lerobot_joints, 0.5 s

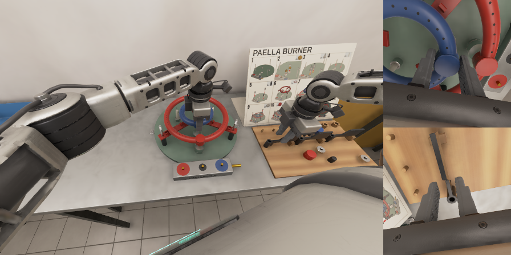R joints 52 102 -78 122 83 -64 128, 263 -438 922, 0 0 -100, -96 28 0, 24. L joints 77 -21 -87 54 76 -89 -31, 409 -175 950, 0 0 -100, -96 28 0, 34. Torso joints 475. Base. Head -22 52. Camera 110 -28 1341, 58 -23 -78, -37 -93 0
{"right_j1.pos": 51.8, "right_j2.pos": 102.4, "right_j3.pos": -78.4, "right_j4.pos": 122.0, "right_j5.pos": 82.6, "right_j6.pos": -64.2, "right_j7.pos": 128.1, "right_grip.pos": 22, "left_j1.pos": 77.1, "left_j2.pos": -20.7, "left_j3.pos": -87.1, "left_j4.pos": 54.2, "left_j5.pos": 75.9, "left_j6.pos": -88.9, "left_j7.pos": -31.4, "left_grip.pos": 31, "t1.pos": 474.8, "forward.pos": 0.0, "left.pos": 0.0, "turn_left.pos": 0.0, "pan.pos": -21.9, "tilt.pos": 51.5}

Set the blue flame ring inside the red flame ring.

{"right_j1.pos": 51.8, "right_j2.pos": 102.4, "right_j3.pos": -78.5, "right_j4.pos": 122.1, "right_j5.pos": 82.6, "right_j6.pos": -64.1, "right_j7.pos": 128.2, "right_grip.pos": 22, "left_j1.pos": 76.0, "left_j2.pos": -20.8, "left_j3.pos": -88.0, "left_j4.pos": 53.8, "left_j5.pos": 74.9, "left_j6.pos": -87.8, "left_j7.pos": -31.4, "left_grip.pos": 12, "t1.pos": 474.9, "forward.pos": 0.0, "left.pos": 0.0, "turn_left.pos": 0.0, "pan.pos": -21.9, "tilt.pos": 51.5}
